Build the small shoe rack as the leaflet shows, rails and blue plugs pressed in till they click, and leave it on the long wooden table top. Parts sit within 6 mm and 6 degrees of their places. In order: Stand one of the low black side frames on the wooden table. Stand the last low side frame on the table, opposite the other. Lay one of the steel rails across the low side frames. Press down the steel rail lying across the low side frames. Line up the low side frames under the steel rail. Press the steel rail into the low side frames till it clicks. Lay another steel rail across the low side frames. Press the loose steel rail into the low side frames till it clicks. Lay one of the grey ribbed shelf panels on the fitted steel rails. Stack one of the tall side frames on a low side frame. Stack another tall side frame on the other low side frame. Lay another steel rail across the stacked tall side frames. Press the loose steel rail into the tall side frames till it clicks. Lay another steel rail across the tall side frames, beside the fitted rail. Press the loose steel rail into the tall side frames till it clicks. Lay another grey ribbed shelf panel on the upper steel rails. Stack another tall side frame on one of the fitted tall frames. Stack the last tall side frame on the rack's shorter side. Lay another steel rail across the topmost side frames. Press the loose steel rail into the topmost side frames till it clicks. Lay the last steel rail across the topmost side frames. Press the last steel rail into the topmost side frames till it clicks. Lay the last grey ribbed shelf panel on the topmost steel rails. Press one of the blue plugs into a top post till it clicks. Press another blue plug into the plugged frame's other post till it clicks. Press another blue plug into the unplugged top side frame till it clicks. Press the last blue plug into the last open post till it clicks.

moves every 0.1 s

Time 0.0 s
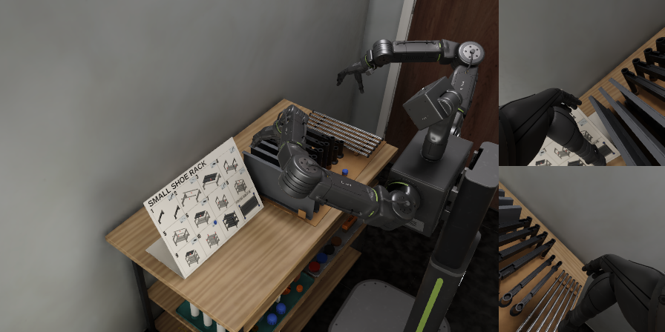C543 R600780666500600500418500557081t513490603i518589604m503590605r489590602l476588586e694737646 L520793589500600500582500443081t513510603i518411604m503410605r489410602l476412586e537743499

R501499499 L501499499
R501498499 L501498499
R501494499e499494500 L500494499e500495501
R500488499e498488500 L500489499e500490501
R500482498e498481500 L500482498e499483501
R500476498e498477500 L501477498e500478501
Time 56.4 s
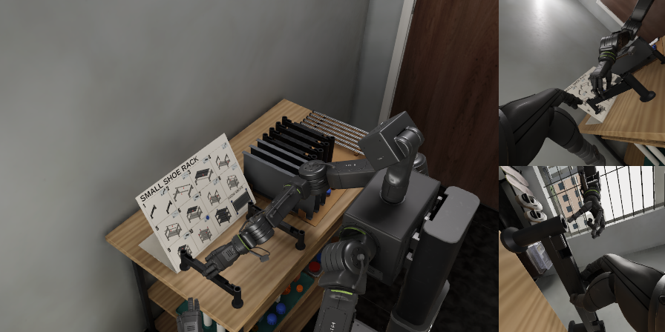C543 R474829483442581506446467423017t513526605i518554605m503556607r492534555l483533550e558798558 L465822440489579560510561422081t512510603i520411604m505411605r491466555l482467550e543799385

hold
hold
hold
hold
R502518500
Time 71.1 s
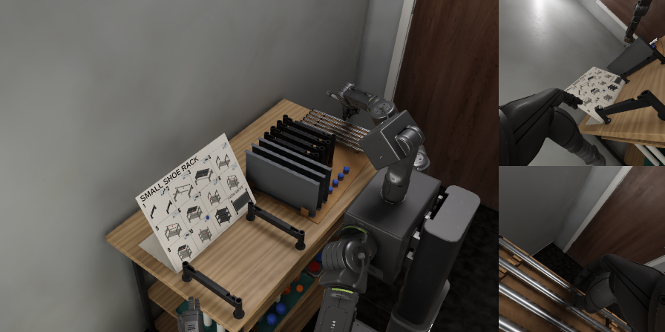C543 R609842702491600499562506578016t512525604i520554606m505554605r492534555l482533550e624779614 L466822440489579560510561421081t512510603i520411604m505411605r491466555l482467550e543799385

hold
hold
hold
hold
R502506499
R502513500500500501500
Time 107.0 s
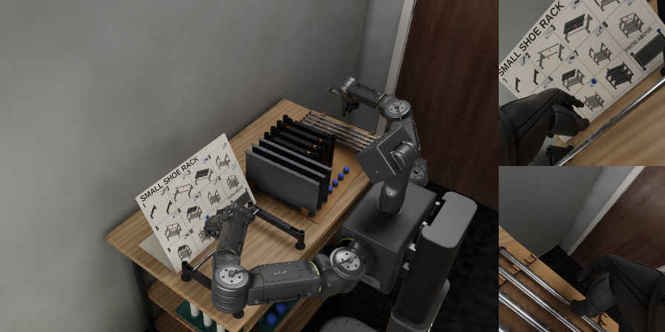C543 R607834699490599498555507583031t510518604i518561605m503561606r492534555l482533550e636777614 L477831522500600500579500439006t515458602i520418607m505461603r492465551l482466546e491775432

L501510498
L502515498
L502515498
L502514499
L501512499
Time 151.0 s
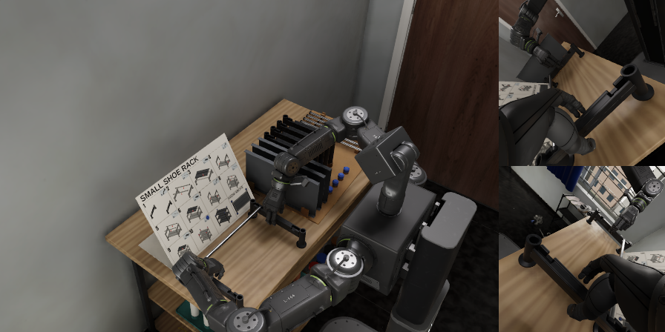C543 R527842553509599508445511417042t511512604i517567606m504567605r492534555l482533550e596780608 L474843486492600505437499422044t509488604i517433605m503432605r492466556l482467551e503785408

Ri500488500m500488500
Ri500489500m500491500
hold
Rt501505500i500492499m500496500
Rt501508498i500490497m500495499
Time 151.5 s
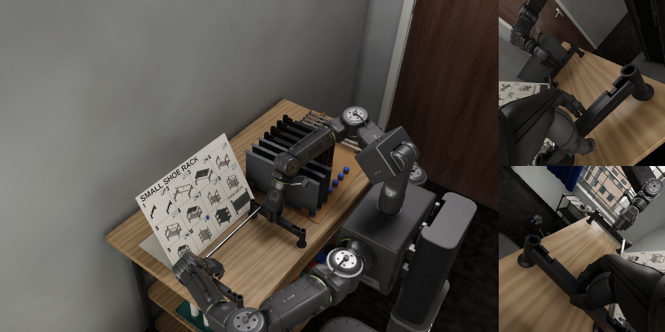C543 R527842553509599508445511417017t512525605i518555606m504554606r492534555l482533550e596780608 L474843485492600505437499422044t509488604i517433605m503432605r492466556l482467551e503785408

Rt501511498i500491498m500494499
Rt502514496m500494498
Rt502517494
Rt502518494m499496497
hold
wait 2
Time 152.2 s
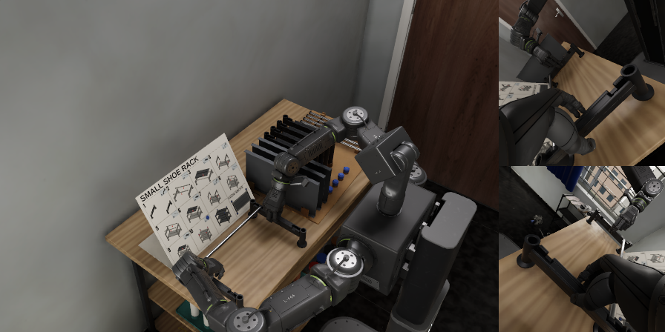C543 R527842553509599508445511417015t513526605i518555607m502554605r492534555l482533550e596780608 L474843486492600505437499422044t509488604i517433605m503432605r492466556l482467551e503785408

R501498500
hold
R501497500
hold
hold
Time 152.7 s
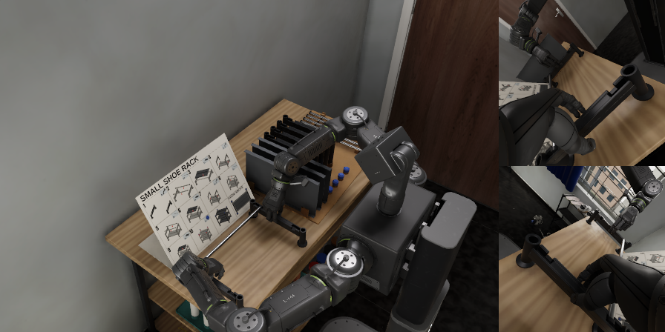C543 R527841553509599508445512417015t513527605i518555607m502554605r492534555l482533550e596780608 L474843486492600505437499422044t509488604i517433605m503432605r492466556l482467551e503785408

hold
hold
R502499500499498503500
R502500500497497504500
R502500500497497504500
R502501500
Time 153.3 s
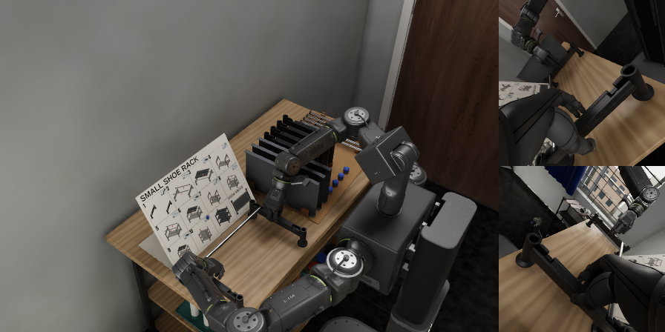C543 R527841553505600506447507416015t513527605i518555607m502554605r492534555l482533550e598781609 L474843486492600505437499422044t509488604i517433605m503432605r492466556l482467551e503785408

R502502500
R501503500
R501502500
hold
hold
Rt497486500i500513500m499512500
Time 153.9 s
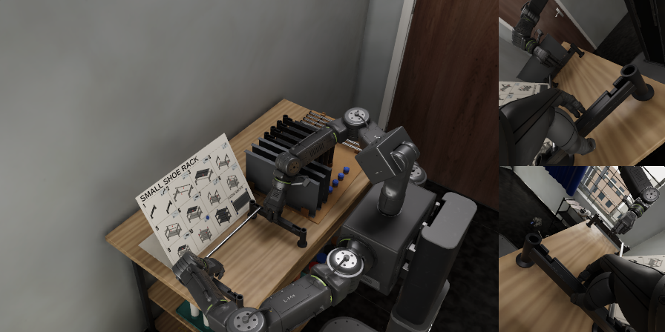C543 R527842553505600505447507415015t513527605i518555607m502554605r492534555l482533550e598782609 L474843486492600505437499422044t509488604i517433605m503432605r492466556l482467551e503785408

Rt496478498m500511499
Rt497478498i499513500m500510498
Rt498487498i500508499m501509499
Rt499497500i500502499m501505501
Rt500504501i500499499m501502502
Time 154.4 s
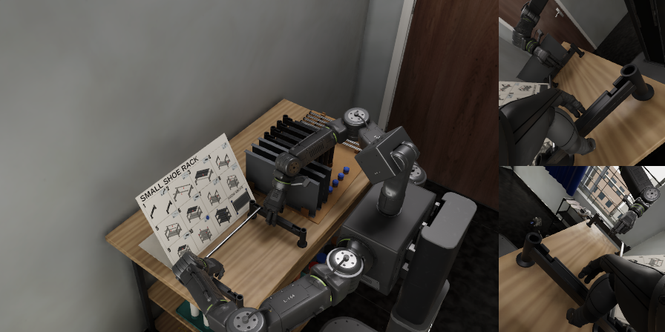C543 R527842553505600505447507415050t509506603i518569606m502569604r492534555l482533550e598782609 L474843486492600505437499422044t509488604i517433605m503432605r492466556l482467551e503785408

Rt500505501
hold
hold
hold
R501499499502502499500t500501500
R501499499504504497500
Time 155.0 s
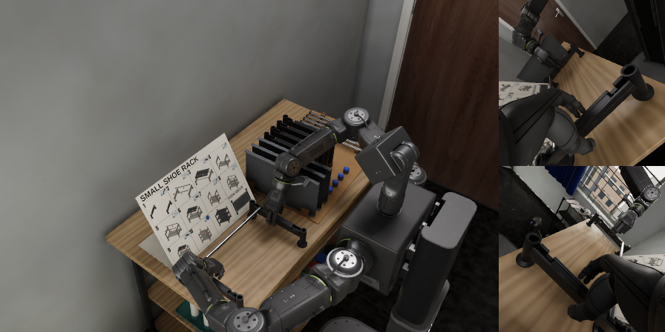C543 R527842553505600506446508416044t509511604i518568606m503568605r492534555l482533550e598782609 L474843486492600505437499422044t509488604i517433605m503432605r492466556l482467551e503785408

R501499498506505495500
R500499498506505495500
R500499498506505494500
R500500499505505495500
R501499499504504496500
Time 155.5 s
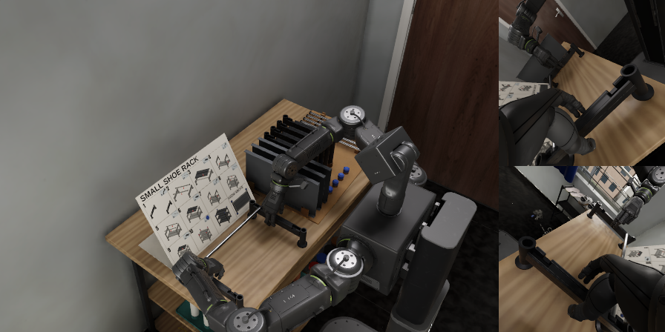C543 R527842553514598514441519421044t509511604i518568606m503568605r492534555l482533550e593778607 L474843485492600505437499422044t509488604i517433605m503432605r492466556l482467551e503785408

hold
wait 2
R501500500
hold
Rt502513500i500488500m501488500
Rt502518500
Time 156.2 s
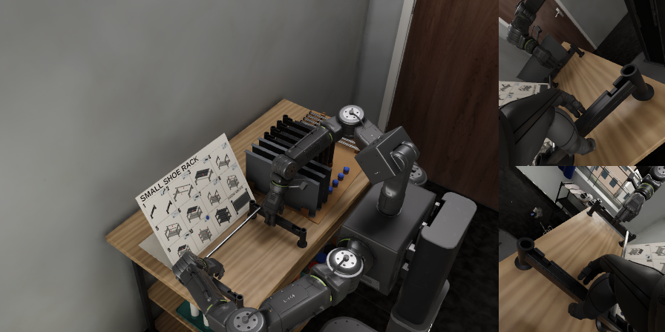C543 R527842552516598515441521422033t510517604i518562606m503562605r492534555l482533550e592777606 L474843486492600505437499422044t509488604i517433605m503432605r492466556l482467551e503785408

Ri500488500m500488500
Ri500493500
Rt501506500i500494500m500496500
Rt502509499i500491499m500494499
Rt503512498i500491498m500492498
Rt503515496m500491497
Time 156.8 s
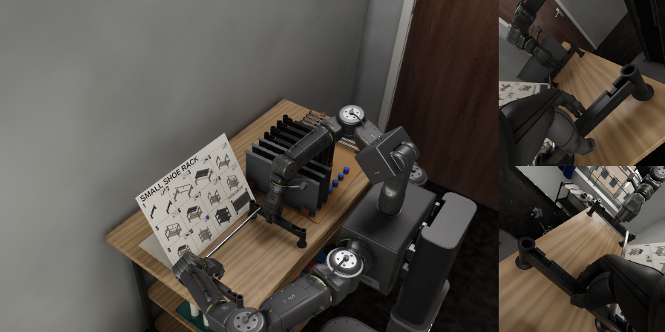C543 R527842552515598515441521422016t512525606i518554606m503554606r492534555l482533550e592777606 L474843485492600505437499422044t509488604i517433605m503432605r492466556l482467551e503785408

Rt503517494m501490496
Rm501491495
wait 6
R501500501e499497499
Le498498502
hold
hold
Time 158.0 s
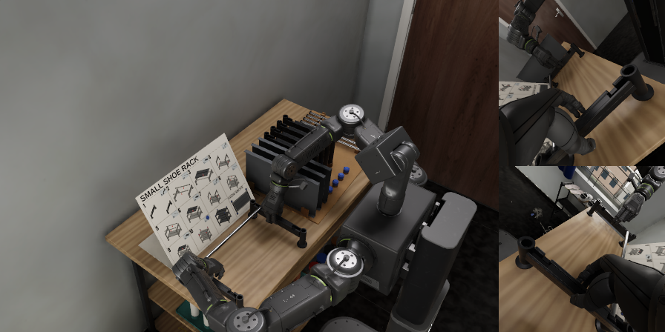C543 R527842553515598515441521422016t512525605i518554606m504553605r492534555l482533550e592776606 L474843485492600505437499422044t509488604i517433605m503432605r492466556l482467551e502784408

hold
hold
Rt498486499i500513500m500512500
Rt497480498i500512500m501510499
Rt498480498i499512500m501509498
R501499500t498488498i500509499m500511499
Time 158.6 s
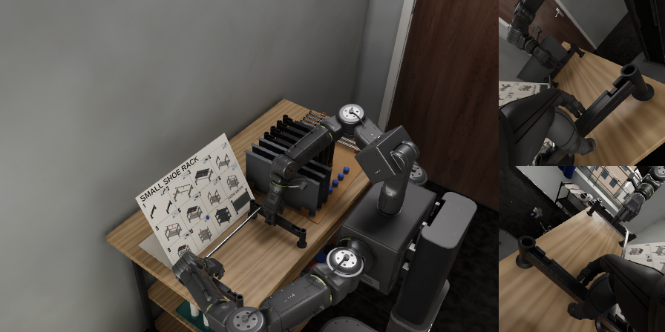C543 R527842553516598515441521422041t510510604i518565606m505563604r492534555l482533550e592776606 L474843486492600505437499422044t509488604i517433605m503432605r492466556l482467551e502784408

Rt499497500i500504499m499506501
Rt500503501i500501499
Rt500505501m499499501
hold
hold
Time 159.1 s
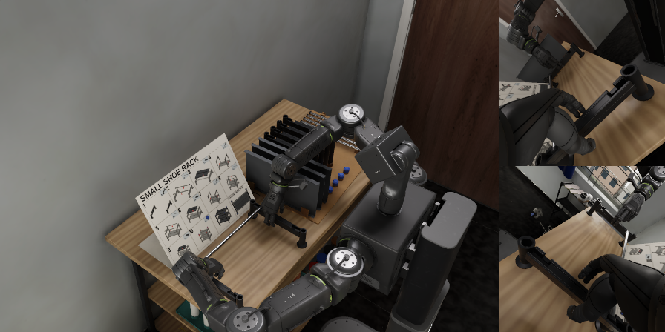C543 R527842553515598515441521422045t510510604i518568605m503568605r492534555l482533550e592776606 L474843486492600505437499422044t509488604i517433605m503432605r492466556l482467551e502784408

hold
Rt500501500
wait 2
R502480501499509501500t503505500i502495500m502495500 L502487504500495500500t504495500i502504500m502504500
R502461502499517501500t503511500i502490500m502490500 L503476509500490499500
R503446505499523501500t502512500i502489500m502489500 L504471515500483499500i502505500m502504500
R505443507499524500500t501502500i501497500m501498500 L504476518499479499500t501496500i501505500m501504500
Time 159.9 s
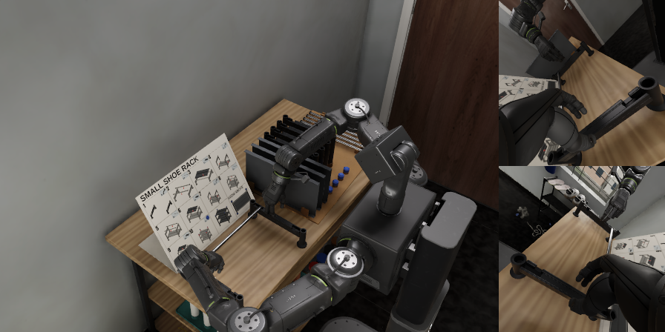C543 R528830554517598511427520435025t512521604i520558605m505558605r492534555l482533550e595770607 L475836489492600504447499415035t513484604i520437606m505436605r492466556l482467551e503783407

R507444512499524500500t501511498i500495499m500496499r500500499l500500499e522469501 L504483520499477499500i501506500m500504500
R509445517499524500500t500499500i500498500m500498500r500500501l501500500e527470501 L503488521500477499500t500497500i500506500m500504500e497495503
R513448523499524501500t500502500i500496500m500496500r500500501e532473502 L504491521500477499500t500497500i500506500m500504500
R516451528499525501500i500500501m500500501 L504492521501476499500t500496500i500506499m500504500
R520457534499525501500t502518494i499491497m499492497r500500498l500500499 L504494521500476498500i500506499m500504500
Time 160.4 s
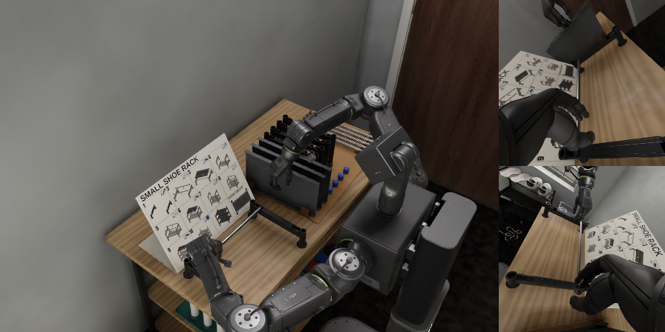C543 R532808562518598503408518464020t513523604i520556605m505556605r492534556l483533550e608758608 L476831497493600500479499402022t513479604i520446605m505442605r492466556l482467551e503781408

R522463539499524501500t500500501i500498500m500499500r500500499l499500500 L504495521501476498500t500496500i500505500m500504500
R524470544499524501500t500503499i500497499m500497499 L504496521501476499500t500496500m500504500
R526475547499524502500t501511496i499493498m500493498r500501498l500500499 L504497521501476499500t500496500i500504500m500504500
R528480549499524502500t500496501i500502501m500501501r500500501l501500500e545504503 L504497521501476499500t500496500i500505500m500504500
R529484551499524503500e544507502 L504498520501476499500t500496500i500505500m500504500
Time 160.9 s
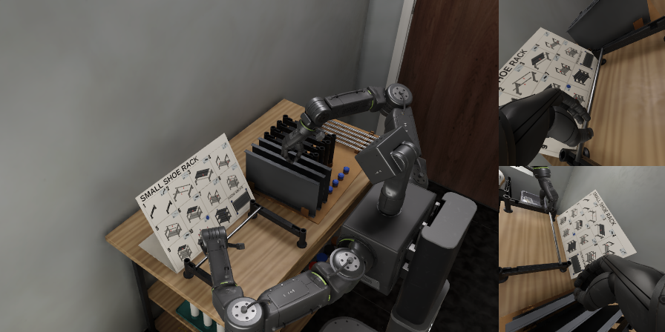C543 R542796580515599495401515498005t513533602i519550604m505550604r492534554l482533549e627758610 L477830506496600499514499401011t513474604i520453605m505448605r492466556l482467551e500779411

R529489552499524503500e543511501 L504498520501476499500t500496500i500505500m500504500
R529493552499524503500e541516501 L504499520501476499500t500496500i500505500m500505500
R529497553499524504500e540518499 L503499520501476499500t500496500m500505500
R530499553500524505500 L503500520501476499500t500496500m500505500
R530501553500524506500 L503500520501476499500t500496500m500505500
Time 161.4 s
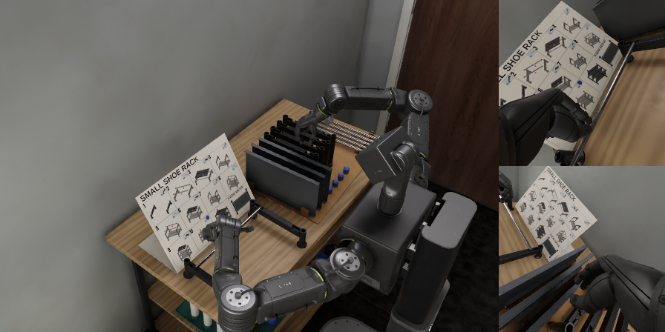C543 R554793602505599489406508533016t513524604i520554605m505553605r492534556l482533550e645764610 L478830515498600498548500412000t513468604i520458605m505455605r492466556l482467551e496777419

R531503553500523507500 L504500520501476499500t500496500
R531506553500523508500 L504500520501476499500t500495500
R531508553500523508500 L503501519501477499500t501489496i498505498m499505498r500500499l500500499
R531509553500523507500 L503501517501480500500t503475487i496513494m499512493r500500497l501500498e491495529
R531510554500523507500 L502501514501483500500t501485494i497508497m499508496
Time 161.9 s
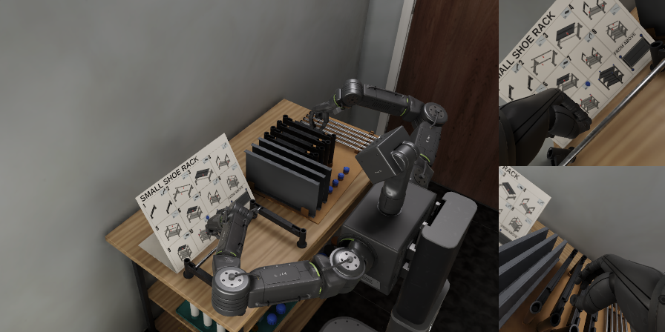C543 R566796625489599488422499562017t513524604i520554605m505553605r492534556l482533550e660775607 L479831523500600499574499432000t512462603i518458605m504460604r492466554l482467549e492776431

R531511554500524505500 L502500508501489500500t501492497i499505498m500504498l501499498
R531512554500524504500 Lt501500500i501503499m501500500r500500498l501500498
R531512553500525502500 Li501502499r500500498l500500498
R530513552500525501500 Lt500499499i501500500r500500498l500500498
R529514552500525500500 Lt500497499r500499498
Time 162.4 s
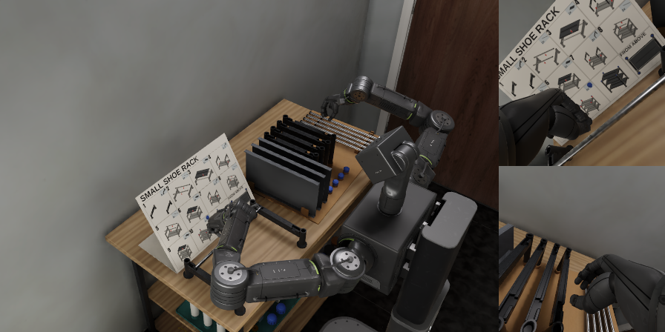C543 R579801647480598492449497586017t513524604i520554605m505553605r492534556l482533550e666781604 L480831525500600500578500438000t512465604i520460605m505459605r492466551l482467546e491775435

R529515551499525500500 Ll500499499
R528515550499525499500 Lt500497499
R527516549499525498500
R526516547499524497500
R525517546499524497500 Lr500500501
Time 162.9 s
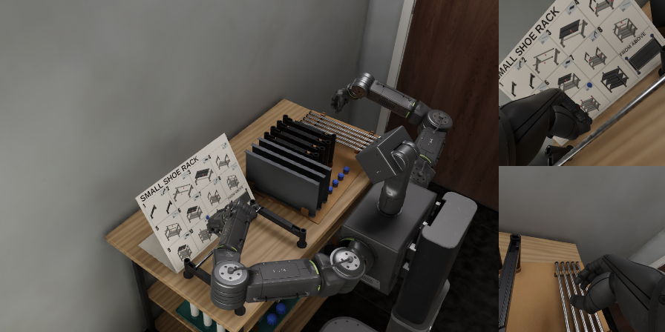C543 R590807669479598496482500598017t513524604i520554605m505553605r492534556l482533550e665781605 L480831525500600500578500438000t512465604i520459605m505459605r492465550l482466546e491775435

R524518544498524496500
R523519542498525495500e479489509
R522521540498524495500e475486510
R522522539498524495500e472487511
R521524537498524495500
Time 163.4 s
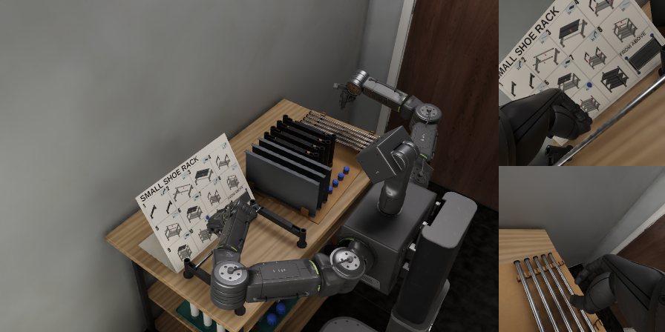C543 R600816686483599498517505598017t513524604i520554605m505553605r492534556l482533550e657777608 L480831525500600500578500438000t512465604i520459605m505459605r492465551l482466546e491775435

R520527535497525495500
R517533531498524495500 Li499501500
R515536527498524495500
R510536519498521495500
R506531511499517496500
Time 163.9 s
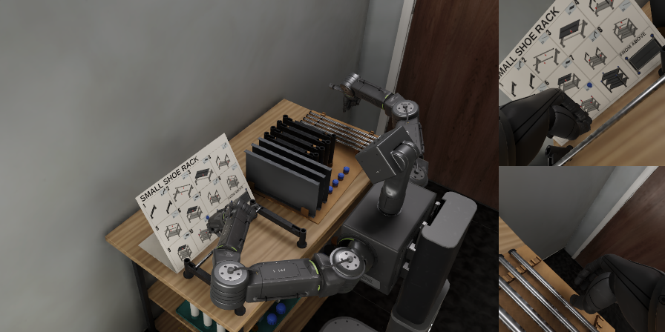C543 R606830698488599497549508587017t513524604i520554605m505553605r492534556l482533550e641777613 L480831525500600500578500438000t512465604i520458605m505459605r492465551l482466546e491775435

R503520504500511497500
R502510500
Lt500498499m499500500
hold
hold
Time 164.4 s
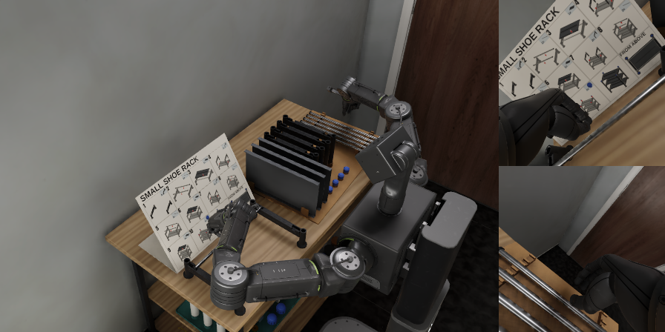C543 R607834699490599498556507583017t513524604i520554605m505553605r492534556l482533550e636779614 L480831525500600500578500438000t512465604i520458605m504459605r492465551l482466546e491775435

hold
R500499499
Lm501501499
L499500498
L499500497
Lm500501500
hold
Li499502499
hold
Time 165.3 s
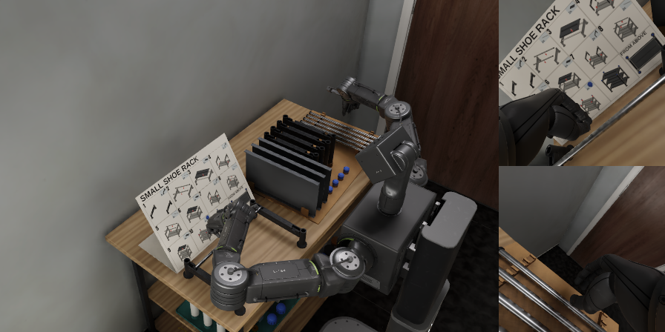C543 R607834699490599498556507583017t513524604i520554605m505553605r492534556l482533550e636779614 L479831524500600500578500438000t512465604i520459605m505459605r492465551l482466546e491775434

hold
L500505499
L501510499
L501515499
L501515499
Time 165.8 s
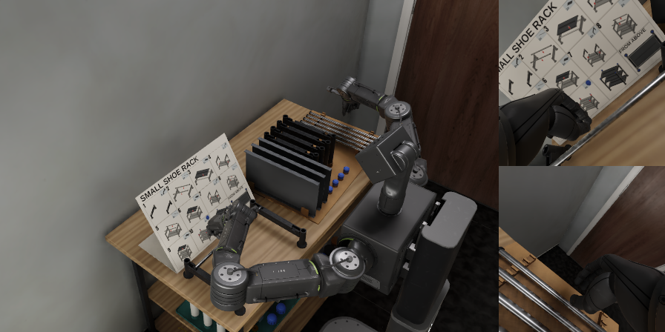C543 R607834699490599498556507583017t513524604i520554605m505553605r492534556l482533550e636779614 L479834524500600500578500438000t512465604i519458605m505459605r492465551l482466546e490776435

L501514499
L501512499
L500512499
L500512499m500502499
L500511499t501497499
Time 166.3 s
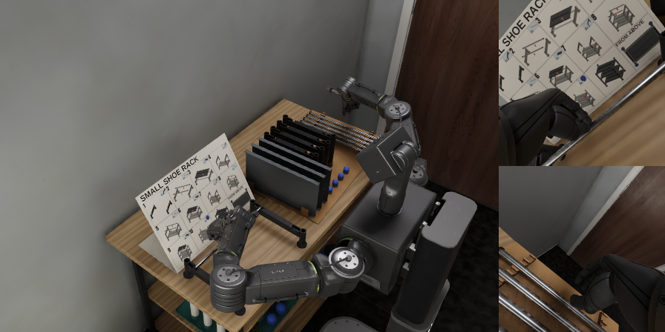C543 R607834699490599498556507583017t513524604i520554605m505553605r492534556l482533550e636779614 L479839525500600500578500438000t512465604i519458605m505459605r492465551l482466546e490779435

L501512498t501494498i499507498m500503499l500500501
L500514498r500501501
L500515499t501493498
L500516499l500500501
hold
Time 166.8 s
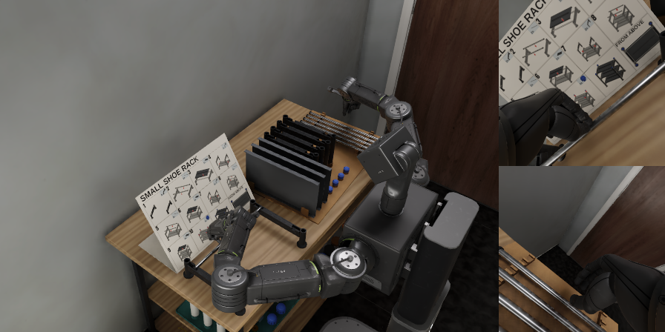C543 R607834699490599499556507583017t513524604i520554605m505553605r492534556l482533550e635779614 L480839525499600500578501438000t512465603i520461605m505459604r492466552l482466547e490779436

hold
L500506498m500503499r500500501e500499500
L499499497t501498500i500499500m500498500l500500501e501496498
L495497492501500498500t501506501i501491501m501491501r500500502e503495490
L491497485503500498500t500512501i501485501m501486501l500500501
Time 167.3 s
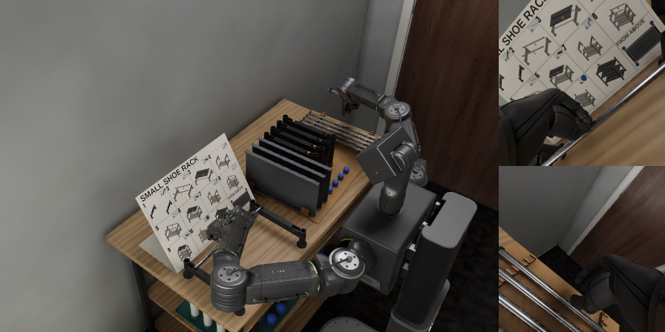C543 R607835700490600498556507583017t513524604i520554605m505553605r492534556l482533550e635779614 L478839524501600500578499438000t513467604i521456605m505454605r492466553l482466548e490778435

L489497479504501497500t499513501i500486501m500487501r500500502l500500501
L488497477504501497500i499490500r500500502l501501502
L487498478504501496500t500504500m500497500
L487500480504501497500
L491504486
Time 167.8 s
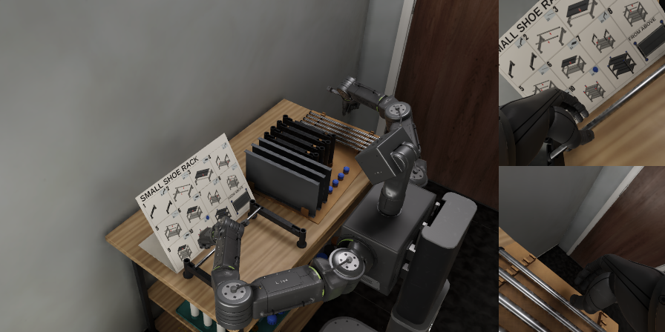C543 R607834699490599498556507583017t513524604i520554605m505553605r492534556l482533550e636779614 L473838515505600506577500436021t512478605i520444605m505444605r492466556l482467550e494780424

L496508492501500499500
L499509496
L500507499
L501504499
L501502499
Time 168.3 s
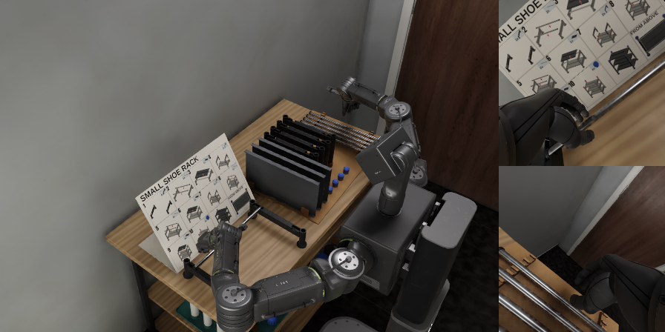C543 R607834699490600498556507583017t513524604i520554605m505553605r492534556l482533550e636779614 L473841514506600506577499437021t512478605i520444605m506444605r492466556l482467550e494781422

hold
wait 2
Lt501490500i497506500m498506500
hold
Lt501491500i498505500
hold
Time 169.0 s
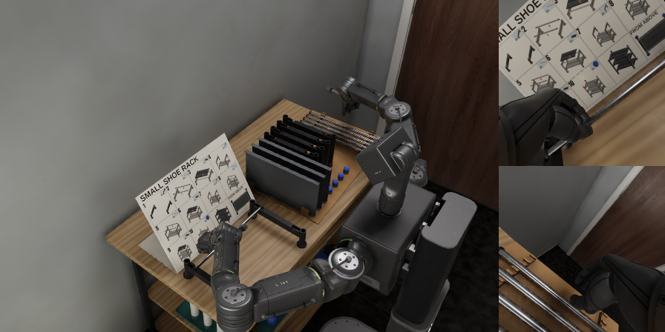C543 R607834699490600498556507583017t513524604i520554605m505553605r492534556l482533550e636779614 L473841514506600506577499437010t513471605i517448606m504448606r492466556l482467550e494781422

Lt500493499i500503499m500503499
Lt500491498i500505499m500504499
Lt500488496i500506498m500506498
Lt500487495i500507498m500507498
Lt500485494i500508498
Lt500484493m500508497
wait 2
L500499499
L500498499
L500497499
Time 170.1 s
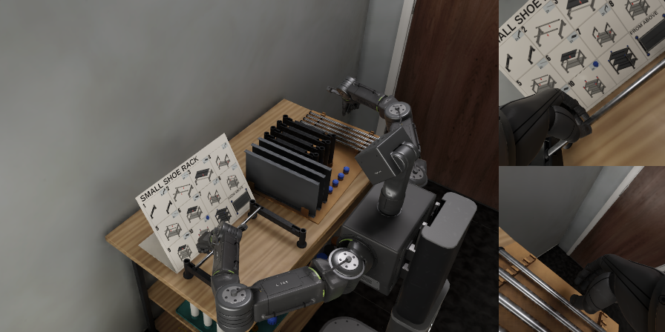C543 R607834699490600498556507583017t513524604i520554605m505553605r492534556l482533550e636779614 L473841514506600506577499437007t513469604i518449606m503450606r492466556l482467550e494781422

hold
hold
L501498499
hold
hold
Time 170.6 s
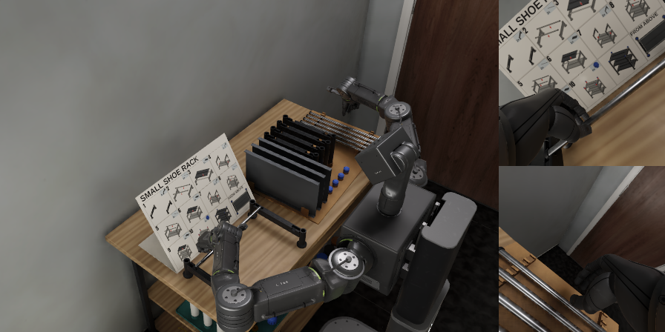C543 R607834699490600498556507583017t513524604i520554605m505553605r492534556l482533550e636779614 L473840514506600506577499437007t512469604i518450606m503450606r492466556l482467550e494781422

hold
L500501499
L500503499
L500505499
L501505499
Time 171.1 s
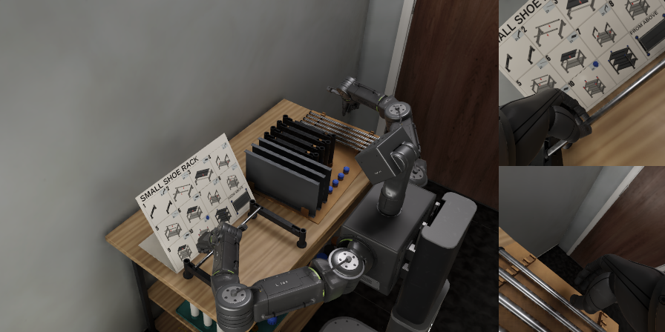C543 R607834699490599498556507583017t513524604i520554605m505553605r492534556l482533550e636779614 L473841514506600506577499437007t512469604i518450606m503450606r492466556l482467550e494781422

hold
hold
Lt498497500i499501499m501500499
Lt498495500m502501499
Lt498493499i498501498m502501498
L500501498t499490498i499503498m501503498
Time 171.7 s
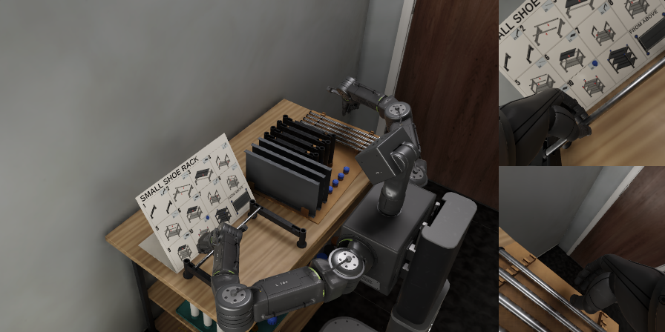C543 R607834699490600498556507583017t513524604i520554605m505553605r492534556l482533550e636779614 L473842514506600506577499437008t511469605i517448605m504449605r492466556l482467550e494782422

Lt498512499i499491499m500489499
Lt499516498i500490500
Lt501513497i501489500m498489499
Lt499514498i501494501m499495501
Lt499504500i501499501m499500501
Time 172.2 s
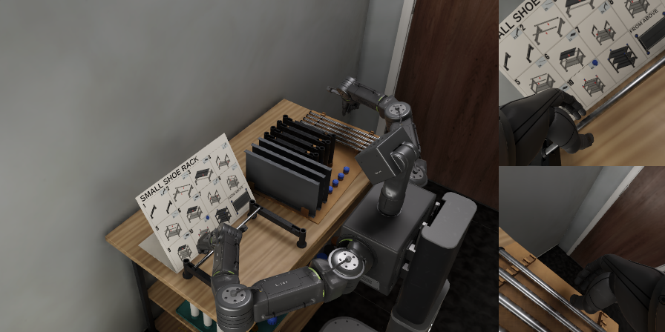C543 R607834699490600498556507583017t513524604i520554605m505553605r492534556l482533550e636779614 L473842514506600506577499437033t510483603i517437605m503437604r492466556l482467550e494782422

Lt499500501
Li500502500
Lt500497501m500501500
Lt500498500
hold
hold
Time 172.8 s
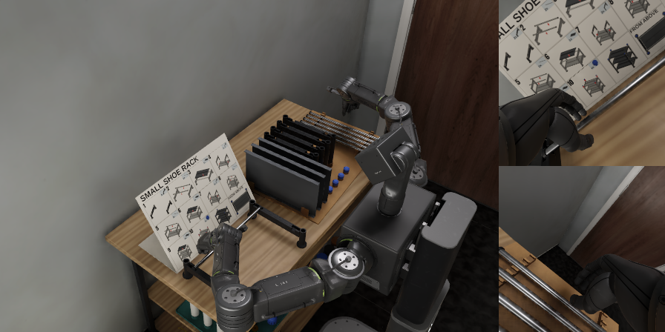C543 R607834699490599498556507583017t513524604i520554605m505553605r492534556l482533550e636779614 L473842514506600506577499437031t509482604i517439605m503439605r492466556l482467550e494782422

R500496498e497494500 L500497499e499496502
R500490498e497488500 L500491499e499489502
R500480499e498481500 L500481499e500482501
R501473499e498476500 L501474499e500476501
R501469499e498474500 L501470499e500473500
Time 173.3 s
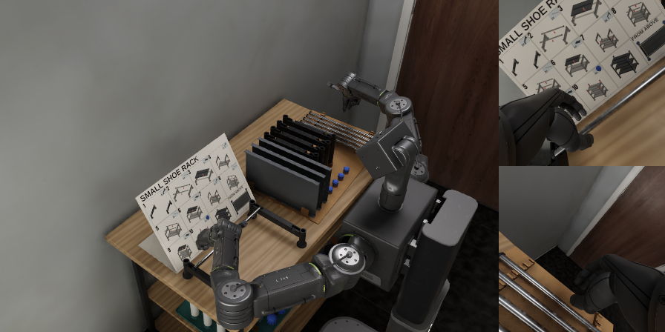C543 R607828699490600498556507583017t513524604i520554605m505553605r492534556l482533550e635774614 L472836514506600506577499437031t509482604i517439605m503439605r492466556l482467550e494777422

R501471498e498474500 L501472499e499473500
R500477498e498477500 L501478499e499477501
Re497484501 L500487499e499484502
L500495499
L500499499
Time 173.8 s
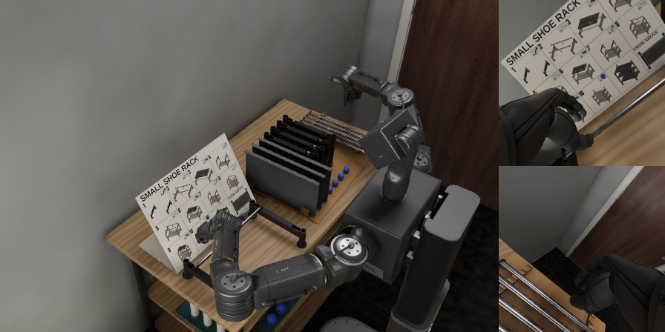C543 R607821699490600498556507583017t513524604i520554605m505553605r492534556l482533550e635765614 L473829514506600506577499437031t509482604i517439605m503439605r492466556l482467550e494768422

hold
hold
R501501499 L500498496501501501500
R501519498 L498493480504506503500
R501540498 L495487462507512507500
R501555497 L493483447510517509500
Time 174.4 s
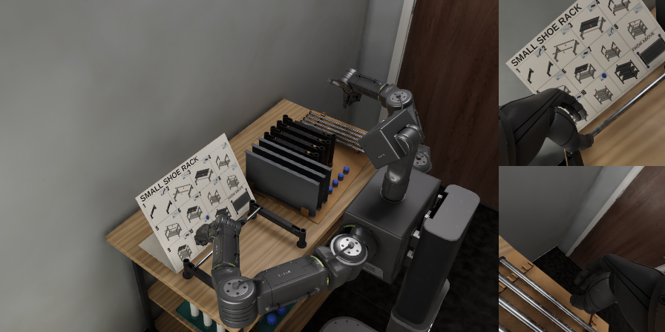C543 R607827699490600498556507583017t513524604i520554605m505553605r492534556l482533550e635767614 L472827510504600509574504432031t509482604i517439605m503439605r492466556l482467550e498769415

R501557497 L492481441511519510500
R501541497 L492482440512519508500
L492482441513519508500
L491482442513519507500
L490481441514518507500
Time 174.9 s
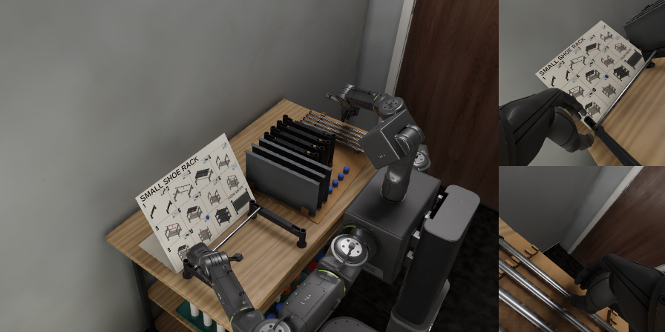C543 R607842699490599498556507583017t513524604i520554605m505553605r492534556l482533550e631775615 L468820486496596526551524417031t509482604i517439605m503439605r492466556l482467550e519773391

L489481441514518506500e539518477
L489481441515519506500
L490481443516520505500
L491482444516520504500
L492483450514517503500
